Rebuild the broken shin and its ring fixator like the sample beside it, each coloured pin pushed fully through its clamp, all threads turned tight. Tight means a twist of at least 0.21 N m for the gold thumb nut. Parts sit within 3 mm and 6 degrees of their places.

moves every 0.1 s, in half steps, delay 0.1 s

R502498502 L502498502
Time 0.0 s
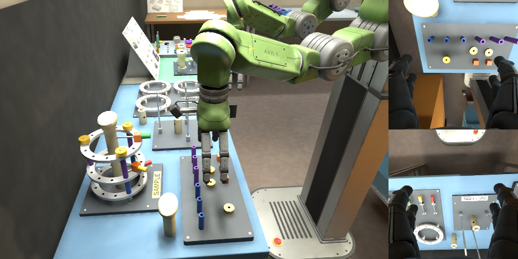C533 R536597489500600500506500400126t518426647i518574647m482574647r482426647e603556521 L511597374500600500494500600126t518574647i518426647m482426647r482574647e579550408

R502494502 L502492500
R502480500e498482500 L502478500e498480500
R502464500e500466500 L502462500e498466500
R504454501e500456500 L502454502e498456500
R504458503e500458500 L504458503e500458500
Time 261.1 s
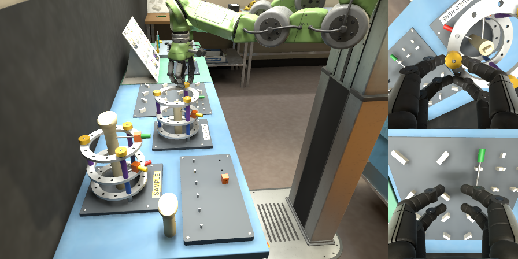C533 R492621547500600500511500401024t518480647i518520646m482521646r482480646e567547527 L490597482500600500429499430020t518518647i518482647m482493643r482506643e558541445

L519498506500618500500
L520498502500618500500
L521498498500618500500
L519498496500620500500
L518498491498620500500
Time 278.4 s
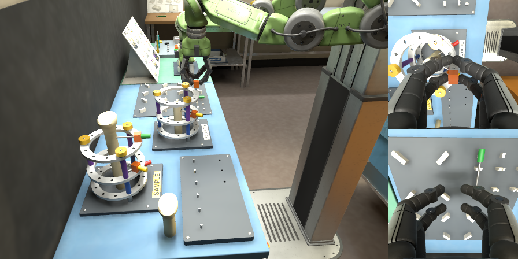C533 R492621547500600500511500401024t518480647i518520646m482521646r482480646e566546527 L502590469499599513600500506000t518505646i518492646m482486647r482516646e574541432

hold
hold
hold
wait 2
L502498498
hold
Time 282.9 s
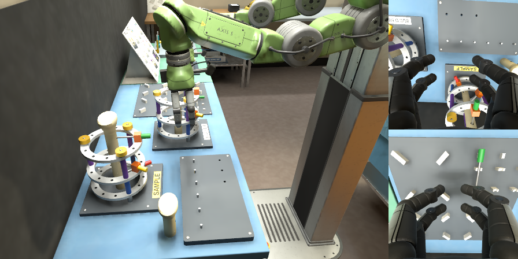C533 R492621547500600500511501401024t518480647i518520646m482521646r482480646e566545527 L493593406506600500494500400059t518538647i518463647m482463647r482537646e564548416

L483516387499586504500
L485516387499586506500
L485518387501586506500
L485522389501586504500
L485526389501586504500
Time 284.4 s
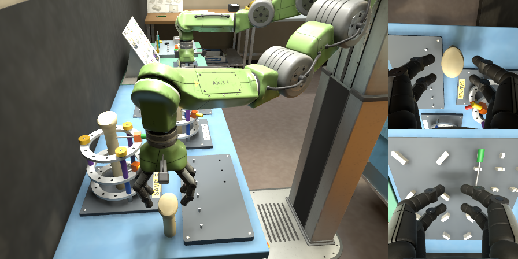C533 R492621547500600501511501401024t518480647i518520646m482521646r482480646e566545527 L486610355499600500400499492059t518538647i518463647m482462647r482538646e552554394

hold
hold
L503498505
hold
hold
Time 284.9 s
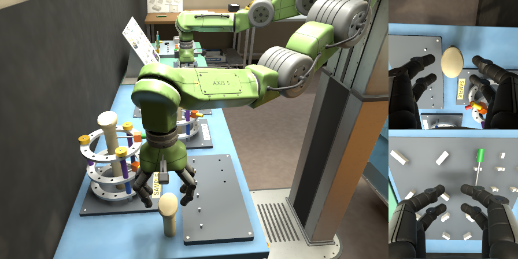C533 R492621547500600501511501401024t518480647i518520646m482521646r482480646e566545527 L486610355499600500400499492059t518538647i518463647m482462647r482538646e553554394

hold
L502504502500504500500
L502512502500508500500
L503524505500510498500
L503530505500510498500
L504530503500508500500
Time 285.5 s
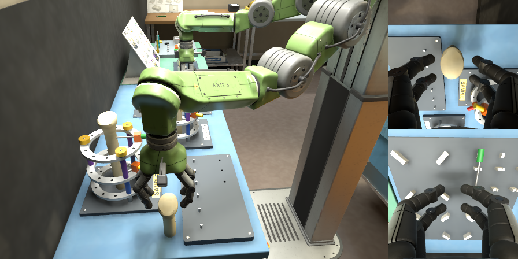C533 R492621547500600501511501401024t518480647i518520646m482521646r482480646e566545527 L486614356501600500400501497059t518538647i518463647m482462647r482538646e552555395

L502524500t500497500i500503500m500503500r500497500
L502516500t500491500i500509500m500509500r500492500
Lt500488500i500512500m500512500r500488500
L504502503t500488500i500512500m500512500r500488500
Lt500495500i500504500m500504500r500495500
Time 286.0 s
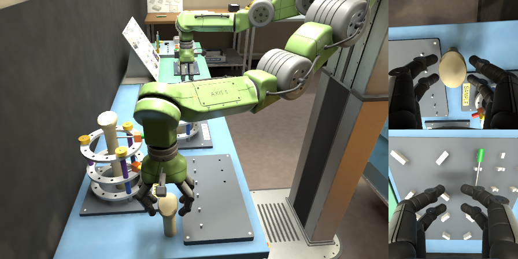C533 R492621547500600501511501401024t518480647i518520646m482521646r482480646e567545527 L486619356500600500400500500041t518528647i518471647m482471647r482529647e553556395

Lt500494498i500508498m500508498r500493498
Lt500491497i500514495m500513496r500488496
Lt500487496i500520493m500518494r500483494
Re498516500 Lt500490497i500515495m500513496r500487496e498496500
Lt500491497i500513496m500511497r500488497
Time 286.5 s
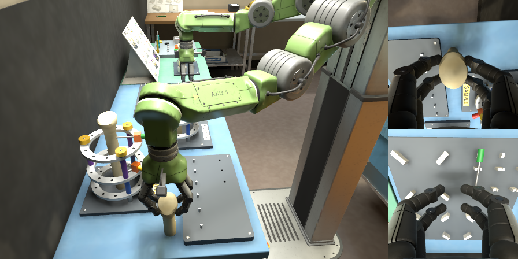C533 R492621547500600501511501401024t518480647i518520646m482521646r482480646e567546527 L486619356500600500400500500032t518523646i518476646m482477646r482524646e553556395

L502498500
hold
R505502495 L502488500
R508506481 L502472502
R528508469 L501448516
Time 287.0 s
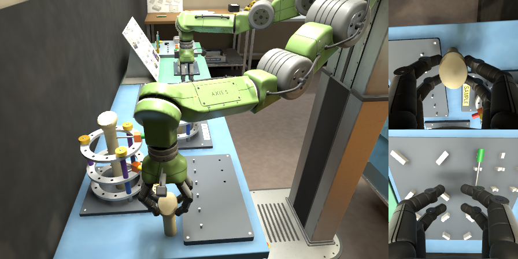C533 R493622546500600501511501401024t518480647i518520646m482521646r482480646e568548526 L486618356500600500400500500032t519524646i518476646m482477646r482524646e553555395

R563506461 L503426539
R593510461 L506416564500498500500i500514496m500512496r500487496
R601518465e556500486 L506420583t500489496i500516495m500514495r500485495e505500536
R504498503500500500500e496500501 L504496503500500500500t500488496i500518494m500516495r500483495e498498500
hold
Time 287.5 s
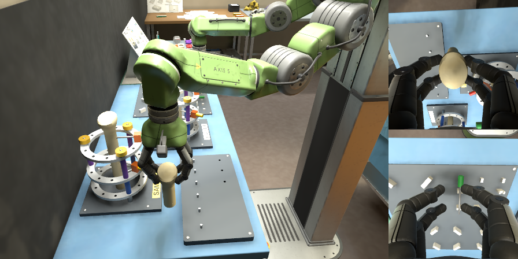C533 R510625537501600501511501401024t518480647i518520646m482521646r482480646e582548522 L486600369499600499400499499031t519523646i518476646m482477646r482524646e554555400

hold
R498504498
hold
hold
Re500510500 Lt500487496i500519494m500517494r500482494e498498500
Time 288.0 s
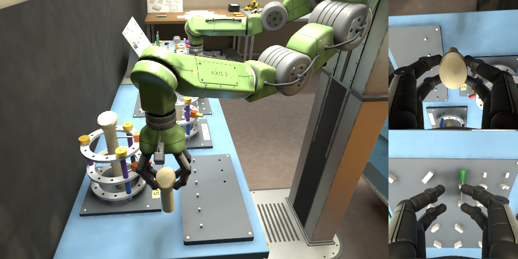C533 R503623539500600501511501401024t518480647i518520646m482521646r482480646e579548523 L485606363500600500400500499031t519523646i518476646m482477646r482524646e554555398

hold
hold
R498500500
L500500500
hold
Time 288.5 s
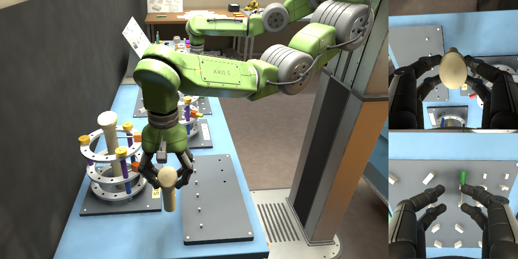C533 R503623539500600501511501401024t518480647i518520646m482521646r482480646e579549523 L486605363500600500400500499031t519523646i518476646m482477646r482524646e554554398

hold
hold
hold
hold
hold
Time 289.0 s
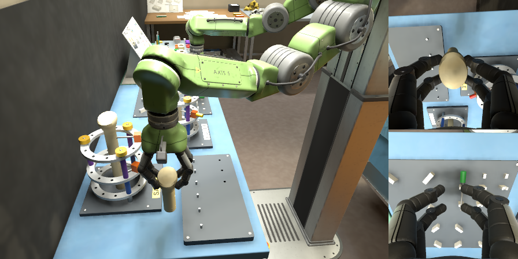C533 R504623539500600501511501401024t518480647i518520646m482521646r482480646e579549523 L486605363500600500400500499031t519523646i518476646m482477646r482524646e554554398

hold
R504502499
R509504498e506520499 Le498498500
R513508494498500500500
R518510491
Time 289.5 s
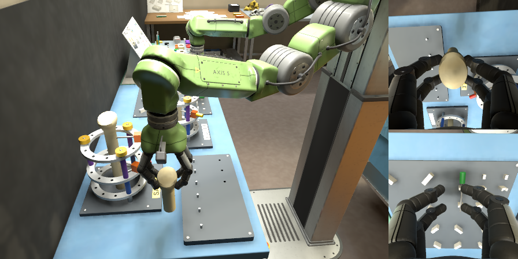C533 R505624538500600501511501401024t518480647i518520646m482521646r482480646e580552523 L486605363500600500400500499031t519523646i518476646m482477646r482524646e554554398

R522510490498502500500
R527510489
R529506489
R532502492
R530500494
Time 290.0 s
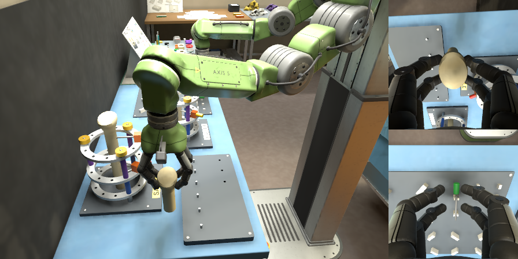C533 R511626535500600500510500401024t518480647i518520646m482521646r482480646e586552521 L486605363500600500400500499031t519523646i518476646m482477646r482524646e554554398

R524500494
R502500500
hold
hold
hold
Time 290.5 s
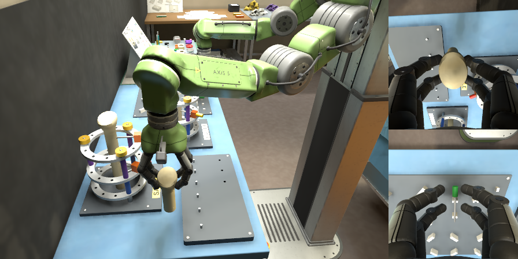C533 R511626535500600500510500401024t518480647i518520646m482521646r482480646e587552521 L486605363500600500400500499031t519523646i518476646m482477646r482524646e554554398

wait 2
R500500502 B499500500
R494500501 B496500500
R490500500 B494500500
R486498499 B492500500
R484498499 B490500500
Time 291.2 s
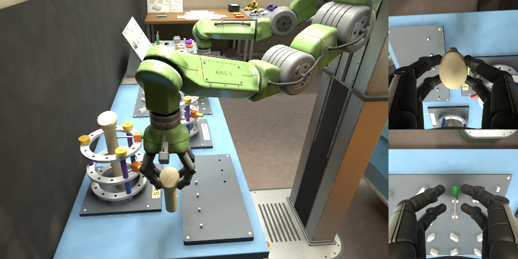C533 R511626535500600500510500400024t518480647i518520646m482521646r482480646e587552522 L488605363500600500400500499031t519523646i518476646m482477646r482524646e556554399

R478498500 B488500500
R474500499 B487500500
R472500499 Lt499492497i501513496m501511497r501488496 B486500500
R470498498 Li501513496m501511497r501488496 B486500501
R467498500 Li501513496m501511497r501488496 B486500501
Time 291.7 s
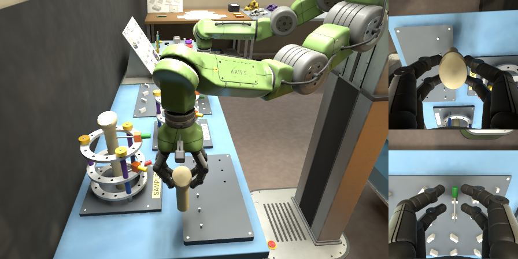C533 R512626535500600500510500401024t518480647i518520646m482521646r482480646e587552523 L496605363500600500400500499032t518524646i518476646m482477646r482524646e564554399

R467498500 Li501513497m501511497r501488497 B485500500
R470500498 B485500500
R472498499 B486500500
R474498499 B487500500
R476498499 B488500500
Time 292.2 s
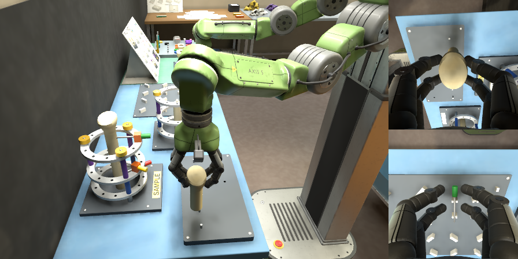C533 R511626535500600500510500401024t518480647i518520646m482521646r482480646e587552525 L504605364500600500400500499032t518524646i518476646m482477646r482524646e572554400

R480500498 B490500500
R484500499 B492500500
R488500500 B494500500
R492498500 B496500500
hold
